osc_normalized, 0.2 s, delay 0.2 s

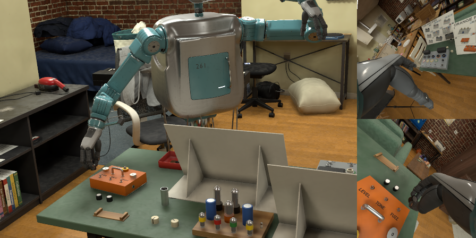R 329 -604 107, 0 -1 -100, 60 -80 1, 14, tips 14 31 124, 24 60 125, 6 61 125. L 415 315 492, 0 0 -100, -100 0 0, 96, tips 15 12 123, 21 -106 124, 4 -106 125. Base. Camera 1996 -953 807, -88 37 -31, 41 91 -6

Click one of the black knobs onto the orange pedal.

[-0.004, 0.003, -0.003, 0.001, -0.001, -0.004, 0.99, 0.000, 0.000, 0.000, 0.000, 0.000, 0.000, 0.000, 0.000, 0.000, 0.000, 0.000, 0.000, 0.000, 0.000, 0.000, -1.00, 0.000, 0.000, 0.000, 0.000, 0.000, 0.000, 0.000, 0.000, 0.000, 0.000, 0.000, 0.000]
